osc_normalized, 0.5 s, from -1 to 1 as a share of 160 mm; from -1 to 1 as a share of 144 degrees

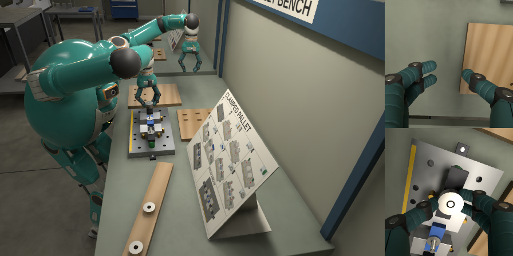R 303 69 94, 0 1 -100, 68 74 1, 26, tips 0 -21 145, 12 22 146, -12 22 146. L 418 345 175, -1 0 -100, -90 -44 1, 36, tips 0 28 146, 12 -26 146, -12 -26 147. Base. Camera 769 -869 663, -21 80 -56, 96 28 3

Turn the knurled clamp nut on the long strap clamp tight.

[-0.001, 0.019, -0.003, -0.002, 0.004, -0.418, 0.83, 0.000, 0.000, 0.000, 0.000, 0.000, 0.000, 0.000, 0.000, 0.000, 0.000, 0.000, 0.000, 0.000, 0.000, 0.000, 0.42, 0.000, 0.000, 0.000, 0.000, 0.000, 0.000, 0.000, 0.000, 0.000, 0.000, 0.000, 0.000]
